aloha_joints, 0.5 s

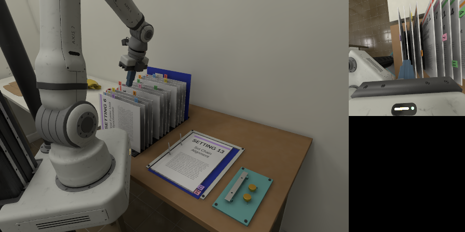R joints -60 14 121 28 54 92, 184 393 286, -38 11 -92, 72 65 -22, 0. Torso joints 583. Base. Camera 280 -510 609, 8 87 -49, 99 -14 -8
[-1.053, 0.240, 2.110, 0.494, 0.948, 1.603, 0.00, 0.583, 0.000, 0.000, 0.000]

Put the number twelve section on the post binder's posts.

[-1.141, 0.296, 2.093, 0.530, 0.883, 1.647, 0.13, 0.583, 0.000, 0.000, 0.000]
